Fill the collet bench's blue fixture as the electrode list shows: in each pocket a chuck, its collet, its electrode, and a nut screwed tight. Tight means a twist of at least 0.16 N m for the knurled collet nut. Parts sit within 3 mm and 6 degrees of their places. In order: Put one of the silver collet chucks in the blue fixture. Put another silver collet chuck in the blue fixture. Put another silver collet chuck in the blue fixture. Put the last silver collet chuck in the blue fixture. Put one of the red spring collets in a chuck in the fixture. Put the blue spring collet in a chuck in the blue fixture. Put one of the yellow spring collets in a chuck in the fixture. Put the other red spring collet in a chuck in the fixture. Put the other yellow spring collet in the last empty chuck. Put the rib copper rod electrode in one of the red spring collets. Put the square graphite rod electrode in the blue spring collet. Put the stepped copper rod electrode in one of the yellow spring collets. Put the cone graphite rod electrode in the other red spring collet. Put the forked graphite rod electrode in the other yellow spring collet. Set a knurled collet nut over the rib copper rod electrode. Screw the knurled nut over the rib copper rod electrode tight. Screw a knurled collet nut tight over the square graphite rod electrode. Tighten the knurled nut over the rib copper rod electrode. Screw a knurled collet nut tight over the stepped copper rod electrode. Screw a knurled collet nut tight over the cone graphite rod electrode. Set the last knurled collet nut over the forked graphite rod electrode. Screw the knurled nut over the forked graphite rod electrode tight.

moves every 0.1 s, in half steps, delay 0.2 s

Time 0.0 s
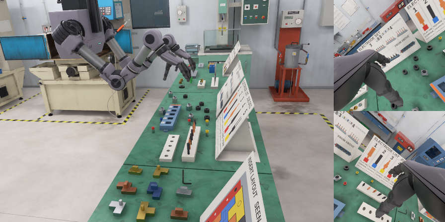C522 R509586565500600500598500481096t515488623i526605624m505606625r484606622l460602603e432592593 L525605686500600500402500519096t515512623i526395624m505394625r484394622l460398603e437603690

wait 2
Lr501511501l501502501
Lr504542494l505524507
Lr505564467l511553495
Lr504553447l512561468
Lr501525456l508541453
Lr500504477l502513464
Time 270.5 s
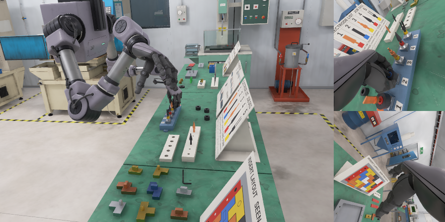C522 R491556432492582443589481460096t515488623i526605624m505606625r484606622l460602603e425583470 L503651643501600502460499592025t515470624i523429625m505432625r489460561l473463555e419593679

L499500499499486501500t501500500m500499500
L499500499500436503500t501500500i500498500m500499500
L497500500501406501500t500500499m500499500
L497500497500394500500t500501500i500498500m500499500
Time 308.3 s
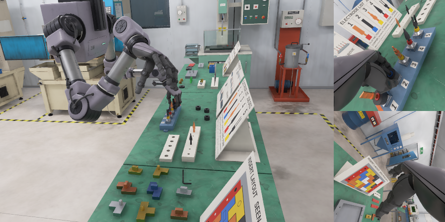C522 R492556432492582443589481460096t515488623i526605624m505606625r484606622l460602603e425583470 L504651644501600501428500570020t516470623i522431626m505440623r488457556l472460551e408595675

hold
L494502494499506501500t505473489i498526491
L494502494500520503500
L493502496500534503500
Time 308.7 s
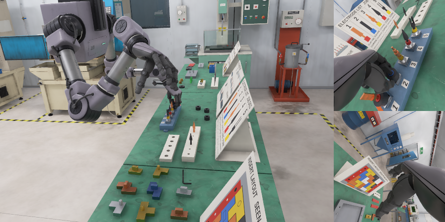C522 R492556432492582443589481460096t515488623i526605624m505606625r484606622l460602603e425583470 L504651644501600501430500571019t512469623i522431626m505440623r488457555l472460550e409594676

L493502496499542501500
L490504496499542501500t506471489i498528490m500506499
L490504496500526503500t509473489i498529489
hold
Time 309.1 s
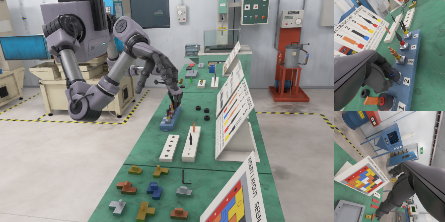C522 R492556432492582443589481460096t515488623i526605624m505606625r484606622l460602603e425583470 L505651644502600500451500587012t510466622i522432626m505445621r488457555l472460550e415593679

Lt509474489m500500501
hold
Lt507479492i498522493
L487506496500492503500t502493498i499508498m500500499
L487506496500482503500t499500500i500499500
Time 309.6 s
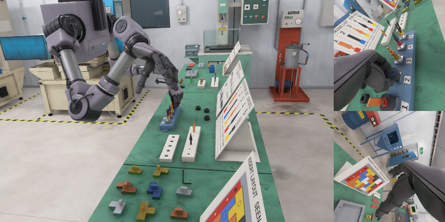C522 R492556432492582443589481460096t515488623i526605624m505606625r484606622l460602603e425583470 L505651644501600501455500589012t511466623i522432626m505446622r488457555l472460550e416593679

L487504496499482501500t500501500
L489504497499486501500i500499500m500499500
L490504496t501501500m500499500
L490504496500496503500t501503500i500498500m500497500
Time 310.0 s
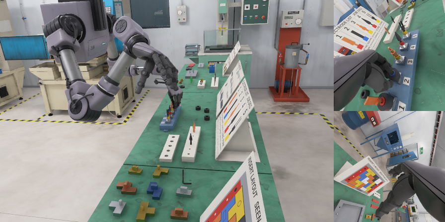C522 R492556432492582443589481460096t515488623i526605624m505606625r484606622l460602603e425583470 L505651644501600501445500583016t509468623i523430627m505444622r488457555l472460550e413593679

Lt503508500i500495499m500489501r500501503l500501502
Lt505513501i501492498m500481502r500503506l501502505
Lt504512502i501493499m500476503r500502507l501502506
Li500497500m500479502r500502506l501502506
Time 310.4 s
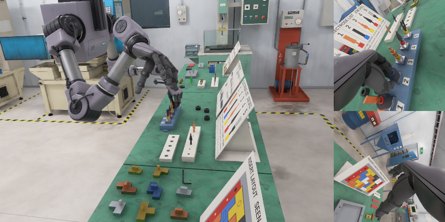C522 R491556432492582443589481460096t515488623i526605624m505606625r484606622l460602603e425583470 L504651643500600501443500582030t512475623i523425626m505435623r488458558l472461552e413593678

Li500501500m500494501r500500505l500501504
Lm500503500l500500503
Lm500507500r500500502
Ll500500501
